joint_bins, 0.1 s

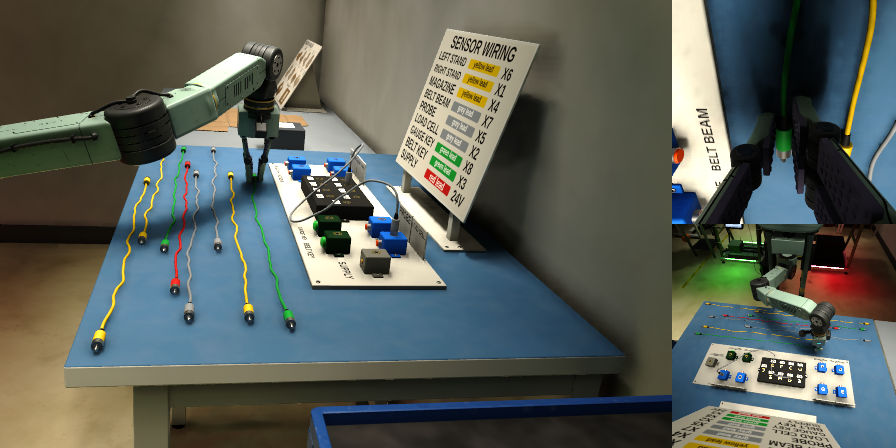R joints 22 103 -78 77 -75 96 149, 776 222 25, 0 17 -99, -100 0 0, 12. Torso joints 520. Base. Camera 655 -1184 397, 21 92 -32, 98 -19 9

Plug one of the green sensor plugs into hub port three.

122 133 126 120 128 136 119 0 128 128 128 128
